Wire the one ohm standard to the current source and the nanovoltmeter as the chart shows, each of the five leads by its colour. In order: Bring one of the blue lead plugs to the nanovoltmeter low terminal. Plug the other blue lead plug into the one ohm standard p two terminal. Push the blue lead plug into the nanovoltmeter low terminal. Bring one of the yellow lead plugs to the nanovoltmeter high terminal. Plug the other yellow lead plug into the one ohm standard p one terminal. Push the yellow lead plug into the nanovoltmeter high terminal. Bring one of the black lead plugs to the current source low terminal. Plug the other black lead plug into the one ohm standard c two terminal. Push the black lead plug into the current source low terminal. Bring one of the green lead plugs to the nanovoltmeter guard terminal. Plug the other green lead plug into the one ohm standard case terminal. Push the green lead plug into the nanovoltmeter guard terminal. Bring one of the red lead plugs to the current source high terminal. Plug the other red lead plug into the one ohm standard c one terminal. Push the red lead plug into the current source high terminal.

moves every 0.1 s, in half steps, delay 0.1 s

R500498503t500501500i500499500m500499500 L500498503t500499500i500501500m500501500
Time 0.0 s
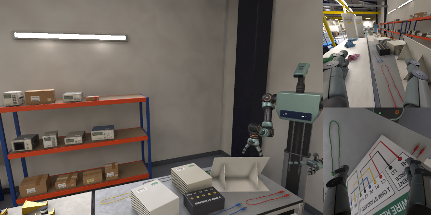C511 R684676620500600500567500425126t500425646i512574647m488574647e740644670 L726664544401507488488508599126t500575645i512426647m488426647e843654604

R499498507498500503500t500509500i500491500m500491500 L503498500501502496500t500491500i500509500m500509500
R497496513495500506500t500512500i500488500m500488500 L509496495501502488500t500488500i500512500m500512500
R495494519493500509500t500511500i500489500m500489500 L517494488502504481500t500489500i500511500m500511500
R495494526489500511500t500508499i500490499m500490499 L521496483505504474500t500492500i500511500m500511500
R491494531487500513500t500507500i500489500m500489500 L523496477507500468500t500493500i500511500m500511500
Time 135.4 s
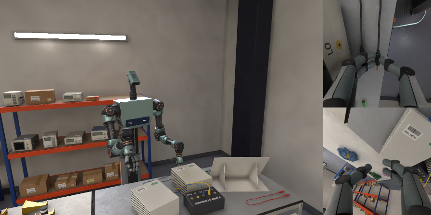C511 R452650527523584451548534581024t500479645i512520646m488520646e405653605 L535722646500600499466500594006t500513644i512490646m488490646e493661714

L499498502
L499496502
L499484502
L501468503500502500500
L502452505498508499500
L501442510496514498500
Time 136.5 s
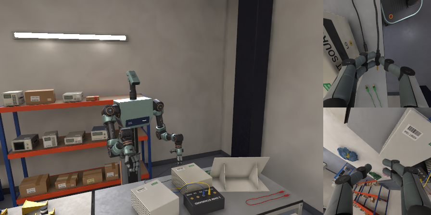C511 R452650527523584451548534581024t500479645i512520646m488520646e405653605 L535704648502600495488505599006t500513644i512490646m488490646e497660720

L499414486491536500500
L503392486489538499500
L505380491488542498500
L504378497486548497500
L503382499486552497500
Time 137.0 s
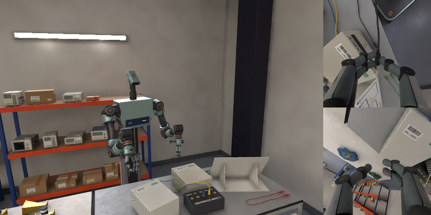C511 R452650527523584451548534581024t500479645i512520646m488520646e405653605 L535680645501599485524515596005t500513644i512490646m488490646e512656722

L500384496484554496500
L497390489483552498500
L496384482481554497500
L496378475479554497500
L495374472477550496500
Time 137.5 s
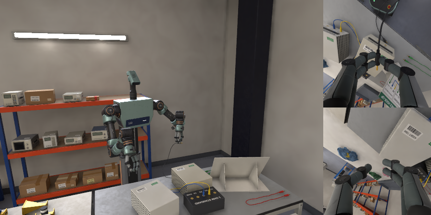C511 R452650527523584451548534581024t500479645i512520646m488520646e405653605 L535649642494596472567525570005t500513644i512490646m488490646e546633727

L496374473475546496500
L498374474473544495500
L499370477471542495500
L498370483470538493500
L497368485466538491500
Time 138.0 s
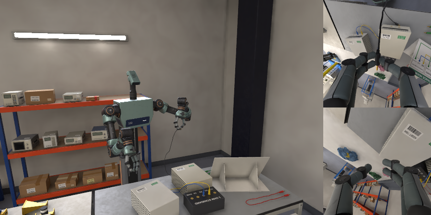C511 R452650527523584451548534581024t500479645i512520646m488520646e405653606 L535616635483588456591531529005t500513644i512490646m488490646e561612722

L495370488463538489500
L495370493462534491500
L494366494464532492500
L492368493467528493500
L486374492472526501500
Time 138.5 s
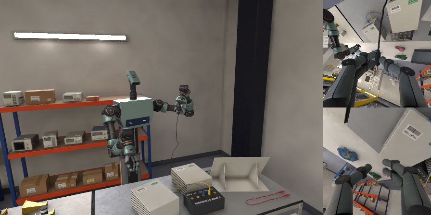C511 R452650527523584451548534581024t500479645i512520646m488520646e405653606 L534581632474573437596524488005t500513644i512490646m488490646e566600714

L476378494478526511500
L468380496479528514500
L462384498479528514500
L461388492476528510500
L461392483473526504500
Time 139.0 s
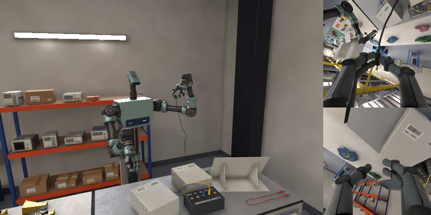C511 R452650527523584451548534581024t500479645i512520646m488520646e405653606 L528548631453556432588525459005t500513644i512490646m488490646e566592685

L464398469474520502500
L466408459477514501500
L464422453485512503500
L459432450493512508500
L455446448500514512500
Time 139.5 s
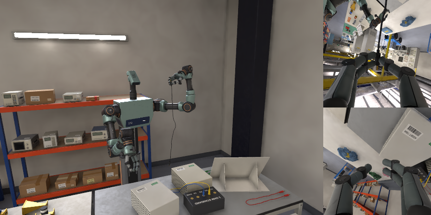C511 R452650527523584451548534581024t500479645i512520646m488520646e405653606 L519522622439541433578517440005t500513644i512490646m488490646e557577661

L454456446502516513500
L455464437499518511500
L454472425495518509500
L456480414491514504500
L457488404486512501500
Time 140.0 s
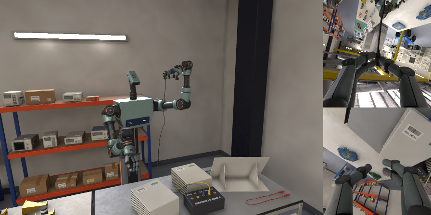C511 R452650527523584451548534581024t500479645i512520646m488520646e405653606 L507511605425535443565524428005t500513644i512490646m488490646e543569645

L459496396482508499500
R500498504501500498500 L462502390481504501500
R508498511508500493500 L467510389481500501500
R516500516516500488500 L473518392484498500500t500478489i500519490
R529500522526500482500 L478526402487498500500
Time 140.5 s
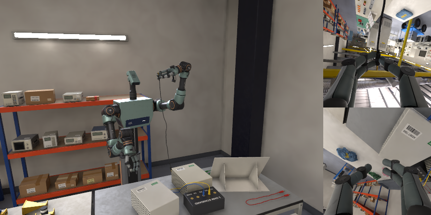C511 R452650528524585453548531582024t500479645i512520646m488520646e405653605 L497510576421526445559513421005t500513644i512490646m488490646e528568635

R535500528533500477500 L482528415488498500500
R537502532537500474500 L485526428490500501500
R537504532535500473500 L485518444492502502500
R535508533537500474500 L485512448491502504500
R533514532536500476500 L484510450488500505500
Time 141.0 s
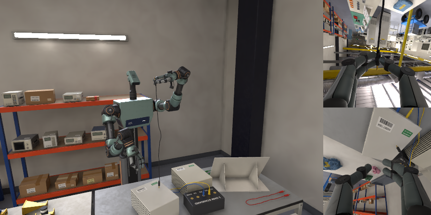C511 R462652535542588479552496586024t500479645i512520646m488520646e402650599 L491517552420521444558506419005t500513644i512490646m488490646e520568630

R525530525534500480500 L486510451488496505500
R516546520530500482500 L486510451487494507500
R508548511518500487500 L488510459490494506500
R501542507508500493500 L493512471493494505500
R500522504 L497506489
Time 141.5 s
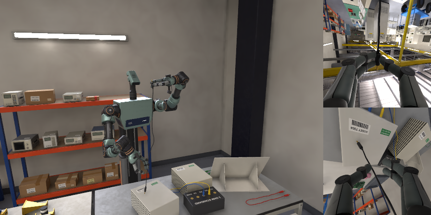C511 R468661541556582503549464580024t500479645i512520646m488520646e397650598 L488520538420511441560501420005t500513644i512490646m488490646e515568629

R500504504 L501500503
hold
hold
R501498503
hold
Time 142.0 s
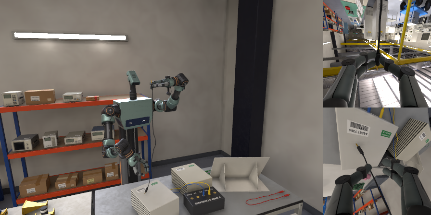C511 R468664541557582504548463579024t500479645i512520646m488520646e395651599 L487521536421509439561500421005t500513644i512490646m488490646e515569628

L499500506
hold
L500498509
hold
hold
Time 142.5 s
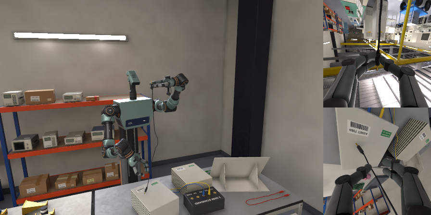C511 R468664541557582504548463579024t500479645i512520646m488520646e396651599 L487521536421509439561500421005t500513644i512490646m488490646e515570628

hold
hold
hold
L500498504
hold
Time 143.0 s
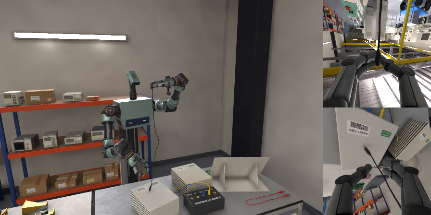C511 R468664541557582504548463579024t500479645i512520646m488520646e396651599 L487521536421509439561500421005t500513644i512490646m488490646e515570628

hold
hold
hold
hold
hold
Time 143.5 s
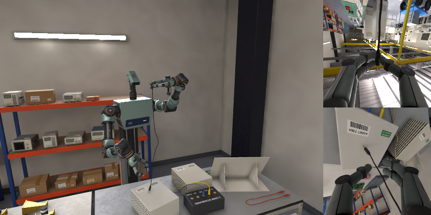C511 R468664541557582504548463579024t500479645i512520646m488520646e396651599 L487521536421509439561500421005t500513644i512490646m488490646e515570628

hold
R497526510497494510500
R498556517494488519500
R502568517494486524500
R509566509493486526500
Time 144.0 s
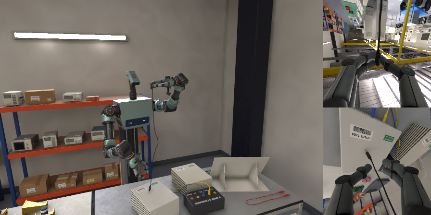C511 R468670543552586504547468582024t500479645i512520646m488520646e398652602 L487521536421509439561500421005t500513644i512490646m488490646e515570628

R518564496495488522500
R526556485494492515500
R532538479496496507500
R534520475 Lm500520490
R527508480499500502500
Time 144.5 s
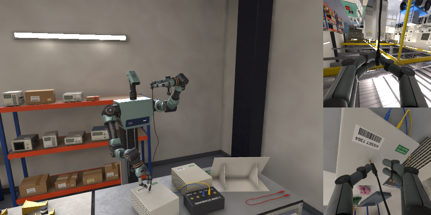C511 R473686540537593505543479588024t500479645i512520646m488520646e410650604 L488521536421509439561500421005t500513644i512490646m488490646e515570628

R517502489
R509498496
hold
hold
hold
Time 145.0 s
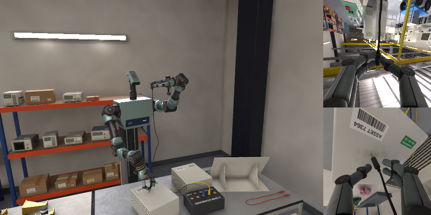C511 R478688537536593505543479588024t500479645i512520646m488520646e414647601 L487521536421509439561500421005t500513644i512490646m488490646e515570628

Rt500504500i500496500m500497500
Rt500505500m500496500
Rt500505500i500496500m500496500
Rt500505500i500496500m500496500
Rt500505500i500496500m500496500
Rt500505500i500496500m500496500
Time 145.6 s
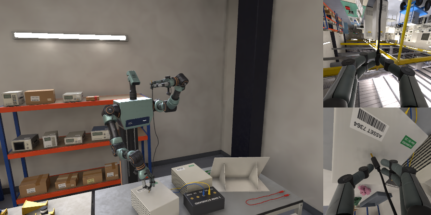C511 R478688537536593504543479588014t500484645i512516646m488516646e414647601 L487521536421509439561500421005t500513644i512490646m488490646e515570628

Rt500505500i500496500m500496500
Rt500501500i500501500m500496500
Rt500499500m500496500
Ri500500499m500496500
Ri500499500m500496500
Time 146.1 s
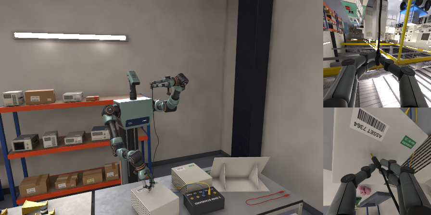C511 R477688537536593504543479588007t500488646i512515647m488510646e414647601 L487521536421509439561500421005t500513644i512490646m488490646e515570628

Rm500495500
Rt500502499m500500499
Rt500511495i500493497m500494497
Rt500520491i500486494m500488494
Rt500523487i500481491m500484492
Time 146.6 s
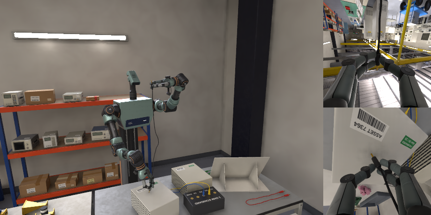C511 R477688537536593504543479588004t500489645i512514647m488506645e414647601 L487521536421509439561500421005t500513644i512490646m488490646e515570628

hold
R499492502t500520489m500490495
R499484502t500519489
R499474502
R500468504
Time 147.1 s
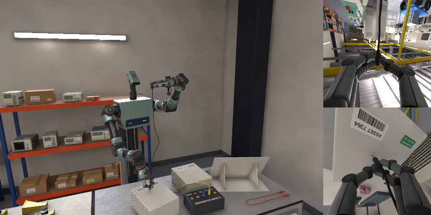C511 R477687537536593504543479588000t500493643i512514646m488499643e414647601 L487521536421509439561500421005t500513644i512490646m488490646e515570628

R500476504
hold
R499498502
hold
hold
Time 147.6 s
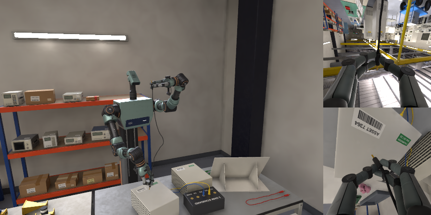C511 R478682537536593504543479588000t500493643i512514646m488499643e415647600 L487521536421509439561500421005t500513644i512490646m488490646e515570628

hold
hold
hold
hold
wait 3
R500472500499504497500 L520488509500488500500
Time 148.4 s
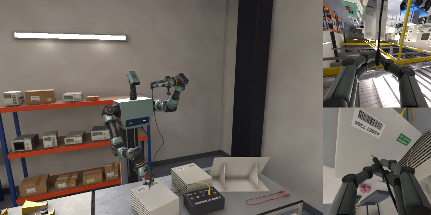C511 R477683537536593504543479588000t500493643i512514646m488499643e415647600 L487521536421509439561500421005t500513644i512490646m488490646e515570628

R502450496499512497500 L546478511500472500500
R506450485498534492500 L574480506500458500500
R511464472498556487500 L593488496500448500500t500479489i500520489
R511482463501564485500 L601496487500446500500
R514494458505566482500 L602502480498444499500
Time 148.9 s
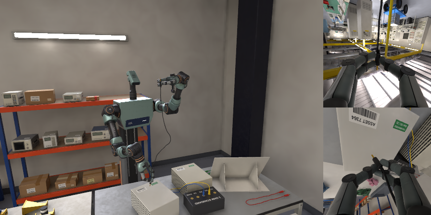C511 R479674533541591494562477575000t500493643i512514646m488499643e414647600 L503518536441509419581500441005t500513644i512490646m488490646e518575629

R513502455505566478500 L601506478498442499500
R512506457506564476500 L598508478500444500500
R508506464505552478500 L582506483500452500500
R506502476502538483500 L558504490500464500500
R502500488500522491500 L531500497500480500500
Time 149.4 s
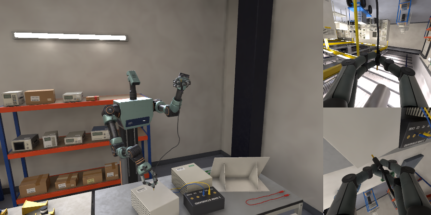C511 R483674520548584473587460530000t500493643i512514646m488499643e413648601 L530520530486509401599500486005t500513644i512490646m488490646e520580629

L508498502
L500498504498498499500
hold
hold
hold
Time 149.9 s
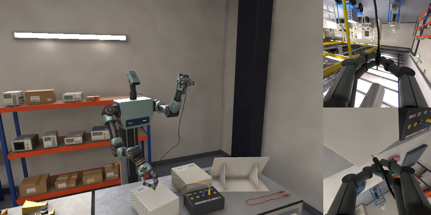C511 R483674518549582469587456521000t500493643i512514646m488499643e413648602 L535520529496508400600500495005t500513644i512490646m488490646e519580629

hold
R500496504 L498498504
L496498503
hold
hold
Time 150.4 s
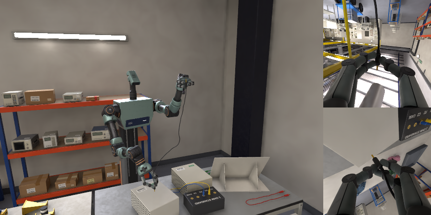C511 R483674518549582469587456521000t500493643i512514646m488499643e413648602 L534520528495508400600500495005t500513644i512490646m488490646e519580629

hold
B500501501
B503509511
B507522527
R508498507 B511537544
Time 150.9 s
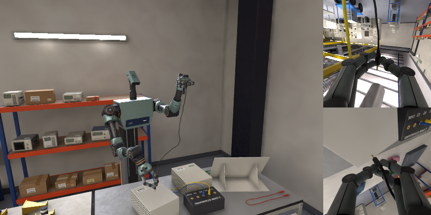C511 R485674519549582470587456522000t500493643i512514646m488499643e416648602 L536520529497509400600499497005t500513644i512490646m488490646e521580630

B513546556
B514549561
B512544554
B509534541
B505519524
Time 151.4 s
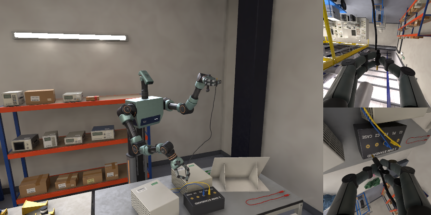C511 R543675542553582479582457539000t500493643i512514646m488499643e455648609 L592522563516508402599501516005t500513644i512490646m488490646e552581657

hold
hold
hold
hold
hold
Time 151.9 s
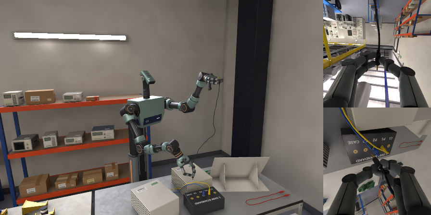C511 R548674546555582482579456542000t500493643i512514646m488499643e461648611 L593519568520509402598499519005t500513644i512490646m488490646e557580663

hold
hold
hold
hold
hold
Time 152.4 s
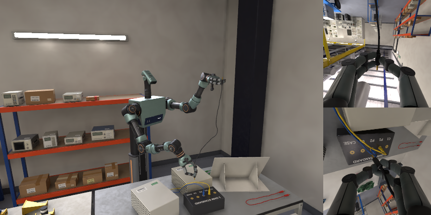C511 R551674548554582482580456542000t500493643i512514646m488499643e462648611 L598520571520508402598500520005t500513644i512490646m488490646e558580663

hold
hold
hold
R502476504 L499494510
R500462497 L493494507
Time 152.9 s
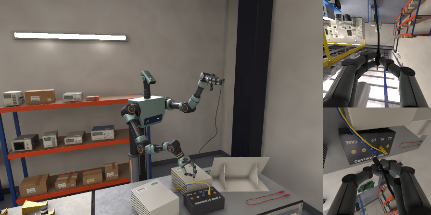C511 R550675547555582482580456542000t500493643i512514646m488499643e462648611 L597520569520509402598500520005t500513644i512490646m488490646e558580663

R502480477500498497500 L493512493
R507516457501498496500 L496538478
R509548454501498496500 L500558470
R510568460 L502568477
R510578477500502500500 L501572496
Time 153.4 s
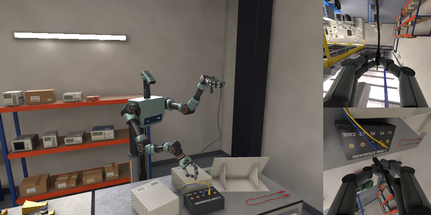C511 R552675540556581483578454543000t500493643i512514646m488499643e463644605 L597527566520509402598499520005t500513644i512490646m488490646e556585662

R510578493499504504500 L499570513
R506564503 L495556520500500500500
R500546506 L494540519
R497524506 L493522510
R496508504
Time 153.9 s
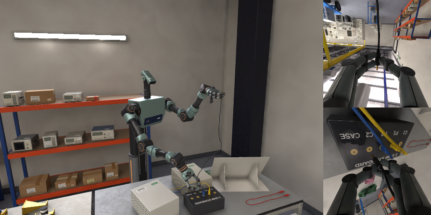C511 R554694536555582482580456541000t500493643i512514646m488499643e465642603 L597544567520509402598500520005t500513644i512490646m488490646e553601662

hold
R499498501
hold
hold
hold
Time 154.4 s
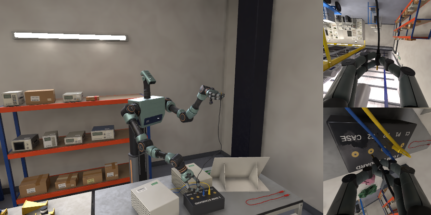C511 R554695536555582482579456541000t500493643i512514646m488499643e465642603 L597545567520509402598500520005t500513644i512490646m488490646e553602662

R499496504 L499496507
hold
hold
hold
R500496503
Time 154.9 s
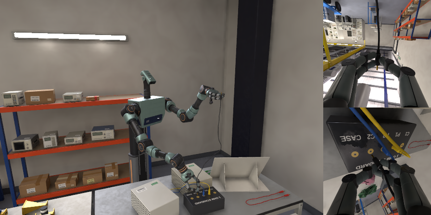C511 R554695537555582482580456541000t500493643i512514646m488499643e465642604 L597545567520509402598500520005t500513644i512490646m488490646e553602663

hold
hold
hold
hold
hold
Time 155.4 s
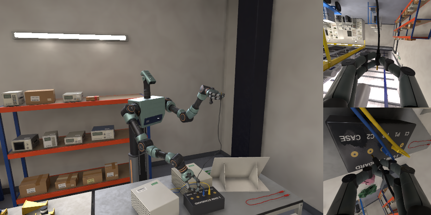C511 R554695537555582482580456541000t500493643i512514646m488499643e465642604 L597545567520509402598500520005t500513644i512490646m488490646e553602663

R497500503
R502506504
R503510506
R502510504
R499510504
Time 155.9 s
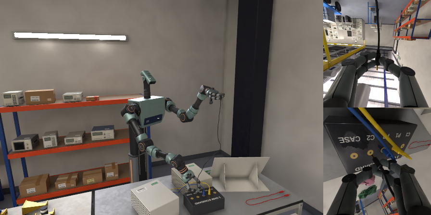C511 R555697537555582482579456542000t500493643i512514646m488499643e466642604 L597545567520509402598500520005t500513644i512490646m488490646e553602663

R499510504
R499512504
R499512501
R499512501
hold
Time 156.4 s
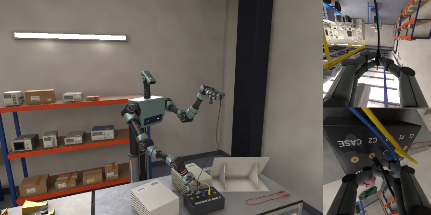C511 R555701537555582482579456541000t500493643i512514646m488499643e466642603 L597545567520509402598500520005t500513644i512490646m488490646e553602663

hold
L500498503
hold
hold
R497506503
R497510503
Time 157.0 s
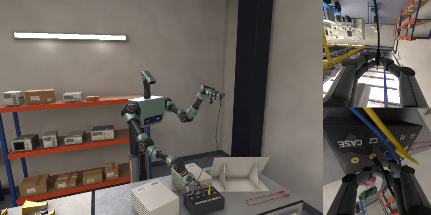C511 R555701537555581482579456542000t500493643i512514646m488499643e466641603 L597545567520509402598500520005t500513644i512490646m488490646e553602663

R496512502
R496516502
R496514502
R494516503 Lt500479490i500519490m500521489
R493520502
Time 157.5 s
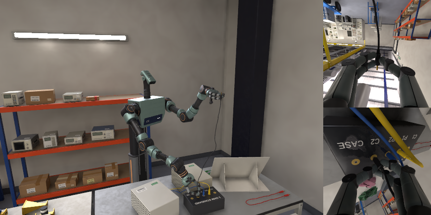C511 R555703537555581482579455542000t500494643i512515646m488499643e467641603 L597545567520509402598500520005t500513644i512490646m488490646e553602663

R493522502
R493526502
R493524502
R493518502
hold
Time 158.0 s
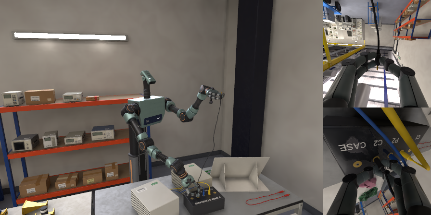C511 R555705536556581482579455542000t500496642i512516647m488500643e467640602 L597545567520509402598500520005t500513645i512491646m488491646e553602663

hold
R494518503
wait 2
R494516503
R494510503
R497502503
